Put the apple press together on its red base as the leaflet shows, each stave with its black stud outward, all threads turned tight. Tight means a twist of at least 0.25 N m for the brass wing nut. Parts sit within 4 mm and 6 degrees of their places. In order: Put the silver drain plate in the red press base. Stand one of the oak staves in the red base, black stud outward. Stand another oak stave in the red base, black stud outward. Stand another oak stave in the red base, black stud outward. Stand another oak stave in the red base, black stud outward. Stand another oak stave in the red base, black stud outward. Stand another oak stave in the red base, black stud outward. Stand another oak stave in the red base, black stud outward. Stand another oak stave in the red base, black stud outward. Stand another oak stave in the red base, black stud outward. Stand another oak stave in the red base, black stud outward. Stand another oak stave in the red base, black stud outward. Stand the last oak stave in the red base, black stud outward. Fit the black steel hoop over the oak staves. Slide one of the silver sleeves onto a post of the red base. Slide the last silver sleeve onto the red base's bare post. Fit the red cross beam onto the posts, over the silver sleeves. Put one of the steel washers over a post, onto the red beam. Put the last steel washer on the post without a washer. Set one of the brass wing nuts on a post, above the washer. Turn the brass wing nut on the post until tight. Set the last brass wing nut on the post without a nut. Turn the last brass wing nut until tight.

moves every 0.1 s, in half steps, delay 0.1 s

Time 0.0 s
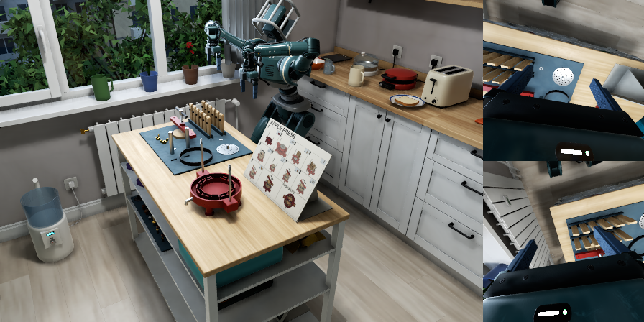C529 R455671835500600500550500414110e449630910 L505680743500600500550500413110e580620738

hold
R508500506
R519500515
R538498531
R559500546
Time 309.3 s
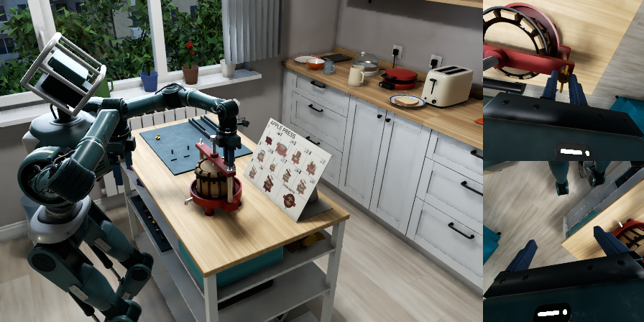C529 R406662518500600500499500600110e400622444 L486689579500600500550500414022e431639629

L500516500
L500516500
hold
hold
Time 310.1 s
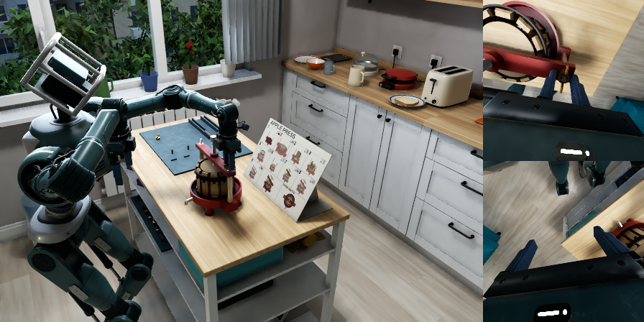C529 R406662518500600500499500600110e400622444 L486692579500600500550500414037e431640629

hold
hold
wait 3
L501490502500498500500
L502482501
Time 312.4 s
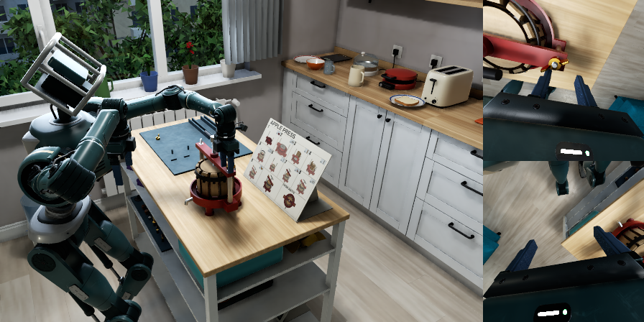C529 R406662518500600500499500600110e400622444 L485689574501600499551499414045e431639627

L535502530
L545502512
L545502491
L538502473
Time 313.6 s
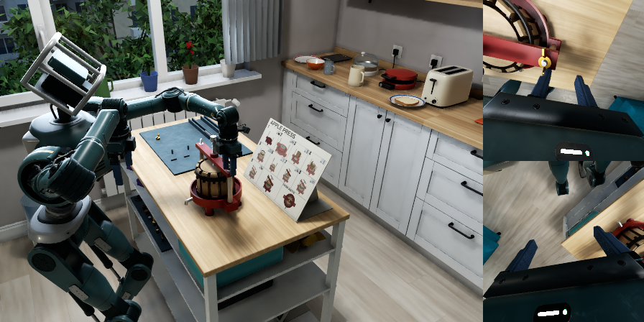C529 R406662518500600500499500600110e400622444 L486690570501600500551499414045e432638622

L498500546
L518500543
L535500530
L546502514
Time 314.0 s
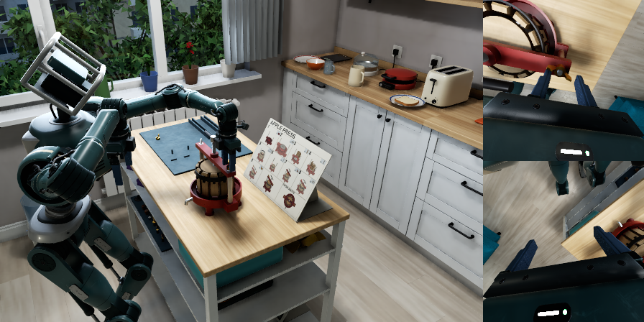C529 R406662518500600500499500600110e400622444 L488690577500600499551499414046e431639627

L545502491
L538502473
L520500459
L501500452
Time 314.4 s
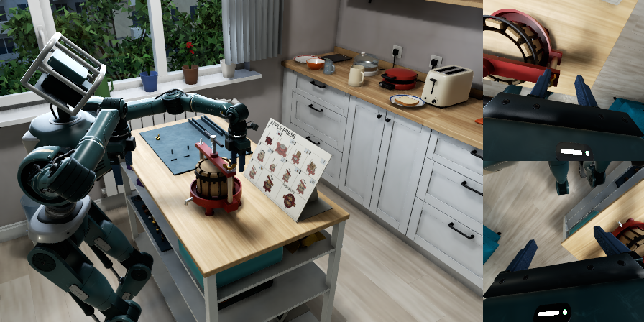C529 R406662518500600500499500600110e400622444 L495690574500600500551500414047e433641615

L480500458
L464500468
L456500490
L455500509
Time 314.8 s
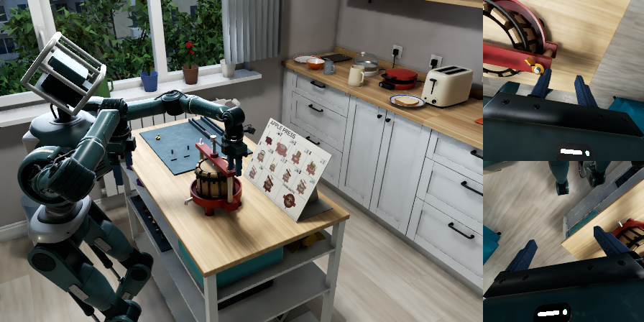C529 R406663518500600500499500600110e400622444 L489690567500600500551500414046e433640617

L466500528
L480500541
L498500546
L519500545
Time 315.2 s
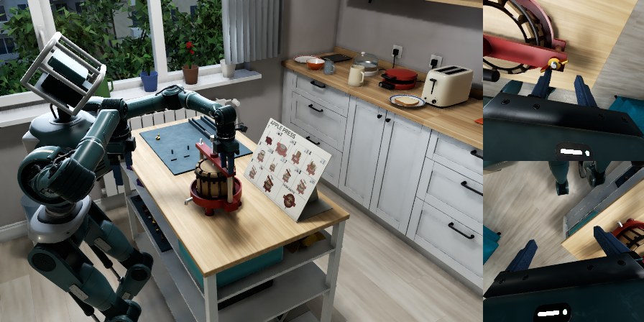C529 R406662518500600500499500600110e400622444 L485690574501600499551499414045e431639627

L536502532
L546502514
L545502490
L538500473
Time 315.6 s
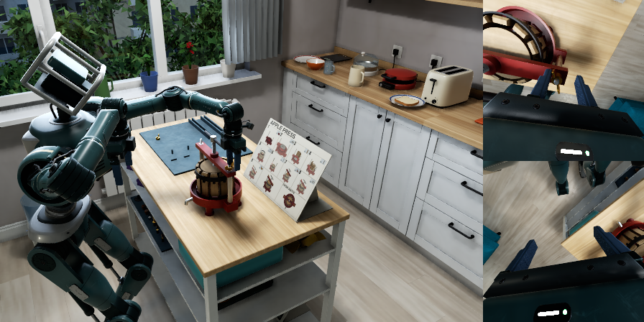C529 R406662518500600500499500600110e400622444 L493690577500600500551500414046e432640621

L518500460
L501500452
L480502458
L464502468
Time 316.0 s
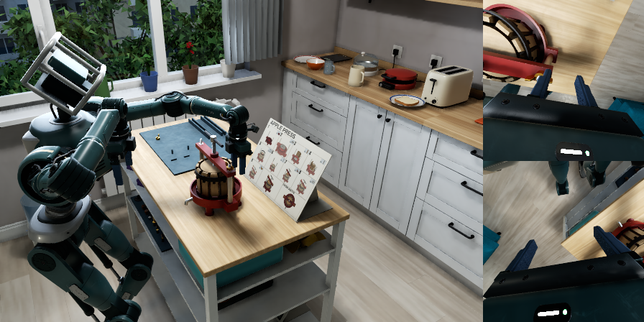C529 R406663518500600500499500600110e400622444 L494690569500600500551500414046e433641613

L456500490
L455500509
L464498529
L480500541
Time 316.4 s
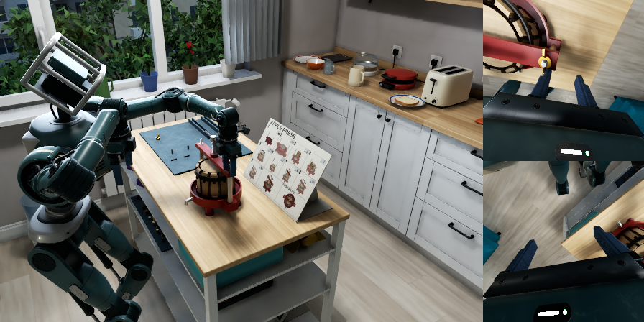C529 R406663518500600500499500600110e400622444 L485691570501600500551499414045e432639623

L502500543
L518502541
L515506531
L505512519502500499494
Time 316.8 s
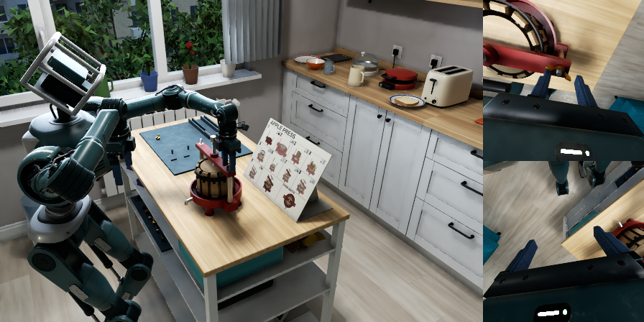C529 R406662518500600500499500600110e400622444 L487691577500600500551499414046e431640628

L499512511
L497508505500500500500
hold
hold
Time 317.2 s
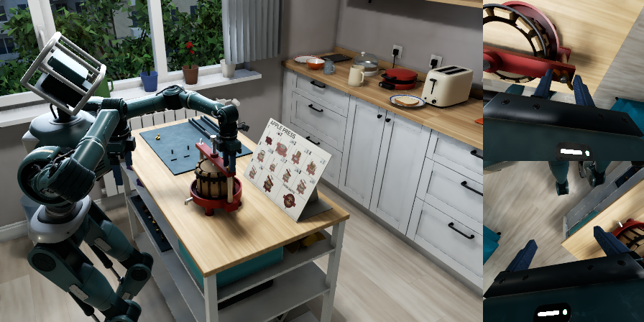C529 R406662518500600500499500600110e400622444 L486693579500600500551500414040e431641629

L500500500500500500460
hold
hold
hold
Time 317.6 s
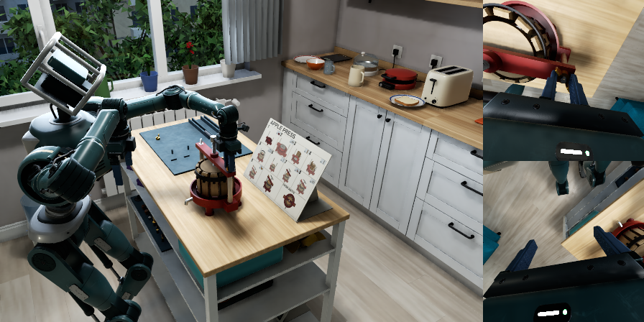C529 R406662518500600500499500600110e400622444 L486693579500600500551500414022e431641629

hold
hold
L500498500500534500500
L500498500500568500500
L500498500500582500500
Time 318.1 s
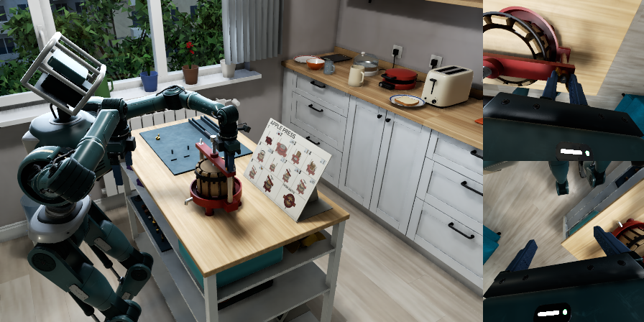C529 R406663518500600500499500600110e400622444 L486693579500600500529500404022e431641629

L500498500500584500500
L500498500500584500500
L500498500500578500500
L500498500500550500500
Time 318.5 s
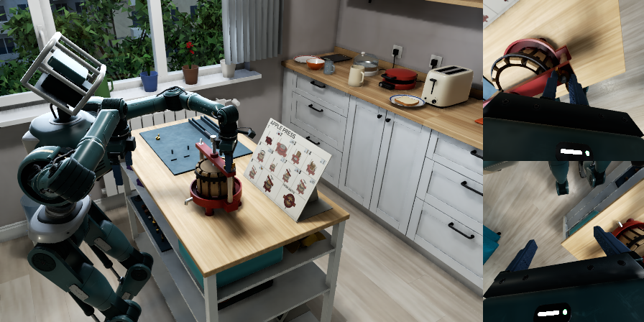C529 R406662518500600500499500600110e400622444 L486693579500600500471500404022e431642630

L500498500500520500500
hold
L500498500500502500500
hold
L500498500500506500500
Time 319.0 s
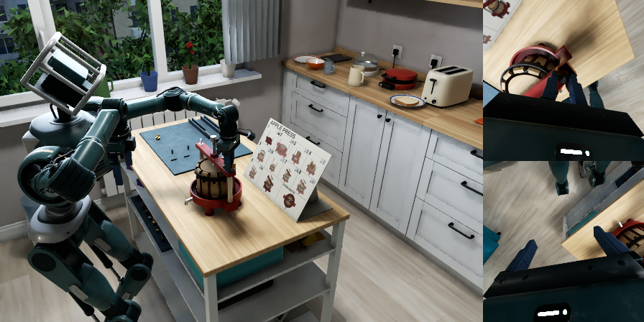C529 R406662518500600500499500600110e400622444 L486693579500600500463500407022e432642630

L500498500500530500500
L500498500500550500500
L500498500500540500500
hold
